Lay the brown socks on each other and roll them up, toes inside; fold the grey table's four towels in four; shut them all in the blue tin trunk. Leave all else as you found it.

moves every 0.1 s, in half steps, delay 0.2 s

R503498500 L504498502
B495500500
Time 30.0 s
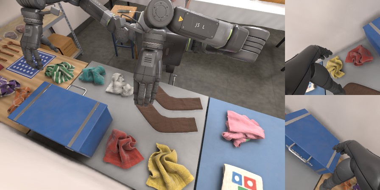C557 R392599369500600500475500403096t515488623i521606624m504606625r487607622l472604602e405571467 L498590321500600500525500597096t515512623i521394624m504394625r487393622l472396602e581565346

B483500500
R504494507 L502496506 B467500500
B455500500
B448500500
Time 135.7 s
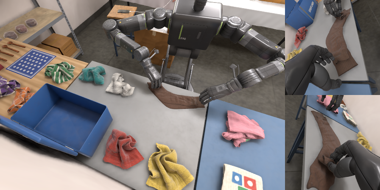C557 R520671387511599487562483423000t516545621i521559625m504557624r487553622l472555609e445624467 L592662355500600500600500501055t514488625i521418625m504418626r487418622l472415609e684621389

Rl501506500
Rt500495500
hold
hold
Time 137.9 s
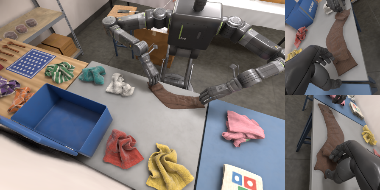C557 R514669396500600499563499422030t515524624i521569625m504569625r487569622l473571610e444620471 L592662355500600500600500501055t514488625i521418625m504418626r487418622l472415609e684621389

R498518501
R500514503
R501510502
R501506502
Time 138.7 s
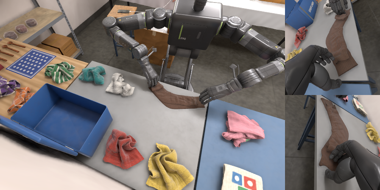C557 R513676397499600500563500422030t515524624i521569625m504569625r487569622l473571610e444622472 L592662355500600500600500501055t514488625i521418625m504418626r487418622l472415609e684621389

hold
Rr500499500
Rt500501500i500499500r500496500l500496500
R502498499t501508499i500496499m500498499r500495500l500495500
R503498497t500504500i500497500m500496500r500498500l500497500
R505498496t500505499m500498500r500498500l500497500
R505498496t499498501i500500501l500499500
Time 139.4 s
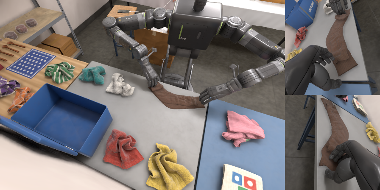C557 R513676397499600500563500422027t515526624i521568625m504569625r487566622l473568610e444622472 L592662355500600500600500501055t514488625i521418625m504418626r487418622l472415609e684621389

Rt500501501i500496500m500496500r500497500l500497500
R504498499t500502501
R506500498t500504500i500495500m500496500r500495500l500495500
R505500496t500505500i500496500m500496500r500494500l500494500
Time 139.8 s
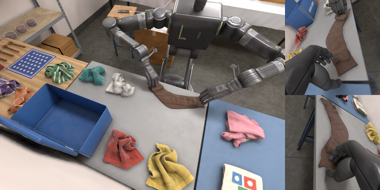C557 R514676396499600500563500422020t515529624i521564625m504564625r487563622l473565610e445622471 L592662355500600500600500501055t514488625i521418625m504418626r487418622l472415609e684621389

R503498497t500505500i500496500m500496500r500494500l500494500
R503498497t500504500i500496500m500496501r500494500l500494500
Rt500505500i500496500m500496500r500494500l500494500
R502500499t500505500i500495500m500495500r500494500l500494500
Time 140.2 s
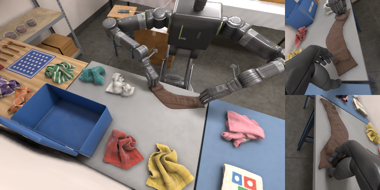C557 R515676395500600500563500422009t515535624i521558625m504559625r487556622l473558610e445623469 L593662355500600500600500501055t514488625i521418625m504418626r487418622l472415609e684621389

Rt500505500i500495500m500495500r500494500l500494499
Rt500505500i500495500m500495500
Rt500506500i500495499m500495500
Rt500506500i500494499m500495500l500499500
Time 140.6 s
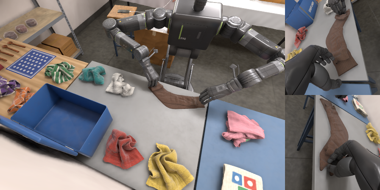C557 R515676395500600500563500422000t515539625i521553626m504554625r487550622l473551609e445623469 L593662355500600500600500501055t514488625i521418625m504418626r487418622l472415609e684621389

Rt500507499i500496499m500499500
Rt501515494i499492497m500497498
Rt503528488i498485493m501492496
Rt504532485i497481492m501491496
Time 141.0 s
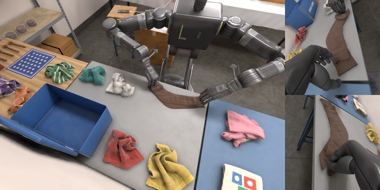C557 R515676395499600500563500422000t515541626i522551626m504550626r487547622l473549609e445623469 L593662355500600500600500501055t514488625i521418625m504418626r487418622l472415609e684621389

hold
Rm500492496
hold
hold
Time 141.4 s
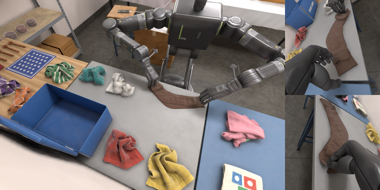C557 R515676395499600500563500422000t514547624i522550626m505548625r487547622l473549609e445623469 L593662355500600500600500501055t514488625i521418625m504418626r487418622l472415609e684621389

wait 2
R501498502
R501496502
R501494502
R500490500
R500488500
R503486500
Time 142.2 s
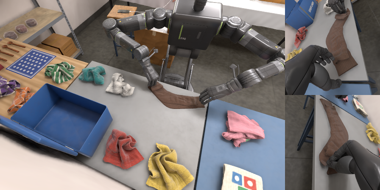C557 R515676395499600500563500422000t513547624i522550625m503548625r487547622l473549609e445623469 L592662355500600500600500501055t514488625i521418625m504418626r487418622l472415609e684621389

R503486500e499490496
R503488500
Rt505527487
R501494502
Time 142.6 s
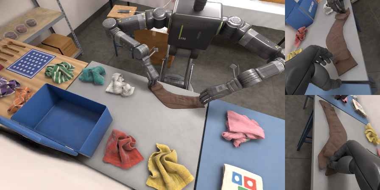C557 R515674394499600500563500422000t513547624i522550625m503548625r487547622l473549609e445622468 L592662355500600500600500501055t514488625i521418625m504418626r487418622l472415609e684621389

hold
hold
Rt502496500i499501500m501503500r500503500l500504500
hold
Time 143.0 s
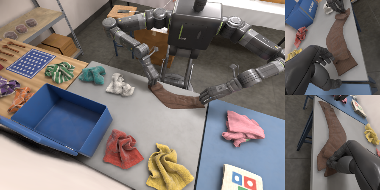C557 R515673394499600500563500422000t513548624i522550625m503548625r487547622l473549609e445621468 L592662355500600500600500501055t514488625i521418625m504418626r487418622l472415609e685621389

Rt500496500m500503501
Rt500503498i499496498m499500500
Rt500503499i500497499
hold
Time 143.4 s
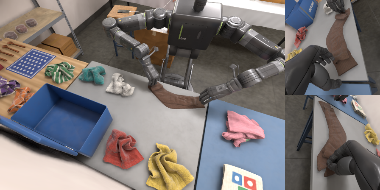C557 R515673394499600500563500422000t514543624i522552626m504550625r487550622l473553609e445621468 L593662355500600500600500501055t514488625i521418625m504418626r487418622l472415609e685621389

Rt501503499
Rm501500500
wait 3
Rt500497500i500502500m500504500r500505500l499504501
Rt500484501i501514502m500515502r500517501l498514502
R501496502t500475501i500524501m499527503r500522501l499523501
Rt500477500i500522500m500518500r501521499
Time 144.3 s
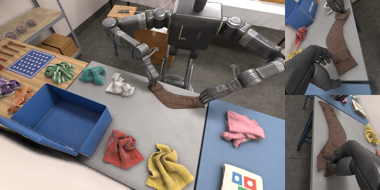C557 R515673394499600500563500422000t514542624i522553626m504553625r487554622l472556610e445621468 L592662355500600500600500501055t514488625i521418625m504418626r487418622l472415609e684621389

Ri499513498m500511498r501512499l501509499
Ri499505499l501506499
Rt501499500i499501499m500503499l501504499
hold
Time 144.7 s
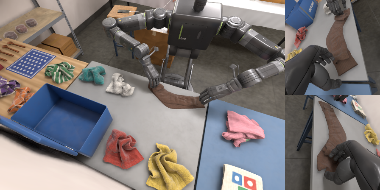C557 R515672394499600500563500422044t514517624i522577626m504575626r488577622l472576610e445621468 L592662355500600500600500501055t514488625i521418625m504418626r487418622l472415609e684621389

hold
hold
R500496500
R502494499
R502492499
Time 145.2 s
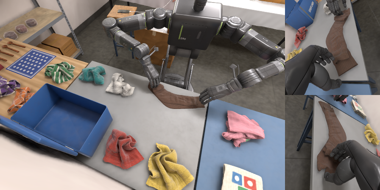C557 R515672394499600500563500422046t515517624i521577625m504577625r488578622l473580609e445621468 L592662355500600500600500501055t514488625i521418625m504418626r487418622l472415609e684621389

R503492500
R501492502
R503492500
R503492500
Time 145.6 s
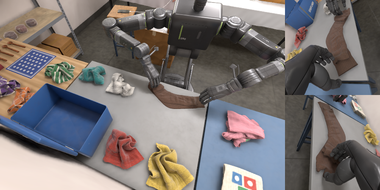C557 R516671394499600500563500422046t515517624i521577625m504577625r488578622l473580609e445621468 L592662355500600500600500501055t514488625i521418625m504418626r487418622l472415609e684621389

R503492500
R502492499
R503494497
R505494496
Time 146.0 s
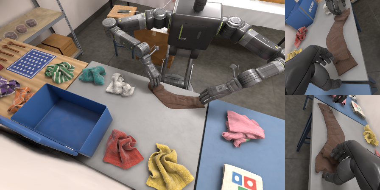C557 R516670394499600500563500422046t515517624i521577625m504577625r488578622l473580609e445621467 L593662355500600500600500501055t514488625i521418625m504418626r487418622l472415609e684621389

R505496496
R503496497
hold
R503496500
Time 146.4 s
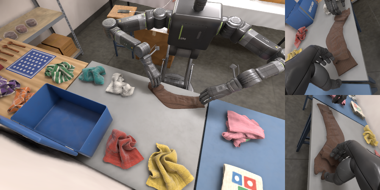C557 R517669393499600500563500422046t515517624i521577625m504577625r488578622l473580609e445621466 L593662355500600500600500501055t514488625i521418625m504418626r487418622l472415609e684621389

hold
hold
hold
R500498503500504500500
R500498503500510500500
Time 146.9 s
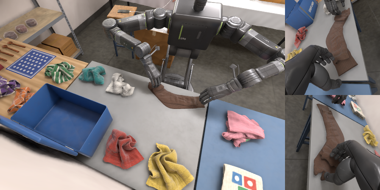C557 R517669392499600500563500422046t515517624i521577625m504577625r488578622l473580609e445621465 L593662355500600500600500501055t514488625i521418625m504418626r487418622l472415609e685621389

R500500503500520500500
R500500503500528500500
R501500504500532500500
R501498504500534500500
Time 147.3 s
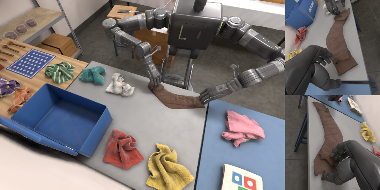C557 R517669393500600500553500415046t515517624i521577625m504577625r488578622l473580609e445621465 L593662355500600500600500501055t514488625i521418625m504418626r487418622l472415609e685621389

R498500504500536500500
R498500504498536501500
R498500504498536501500
R501500504500536500500
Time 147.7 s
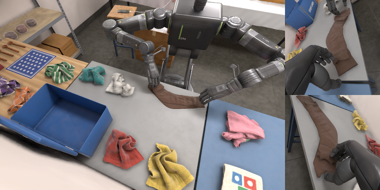C557 R516670393500600500533500406046t515517624i521577625m504577625r488578622l473580609e446622465 L593662355500600500600500501055t514488625i521418625m504418626r487418622l472415609e685621389

R500500503500536500500
R498500504500536500500e509506474
R498500504500536500500
R500500506500536500500
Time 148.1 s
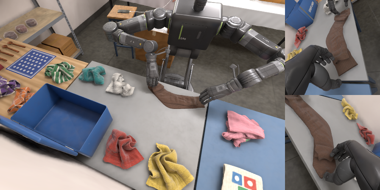C557 R516670393500600500505500400046t515517624i521577625m504577625r488578622l473580609e447625460 L593662355500600500600500501055t514488625i521418625m504418626r487418622l472415609e684621389

R501500504500536500500
R500498503500536500500
R500500503500536500500
R500500506501536502500
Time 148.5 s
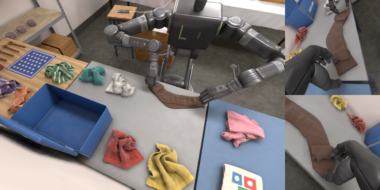C557 R516670394500600500483500402046t515517624i521577625m504577625r488578622l473580609e449626455 L593662355500600500600500501055t514488625i521418625m504418626r487418622l472415609e684621389

R500500506501536502500e519508457
R498500504498536501500
R500500503498536501500
R500500503500536500500e521502460
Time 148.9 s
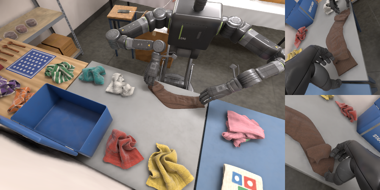C557 R515671395500600500455500411046t515517624i521577625m504577625r488578622l473580609e453629446 L593662355500600500600500501055t514488625i521418625m504418626r487418622l472415609e684621389

R498500504501536502500e520488459
R498500504501536502500e519482460
R500500506500534500500e517482464
R500502503500530500500e514484470
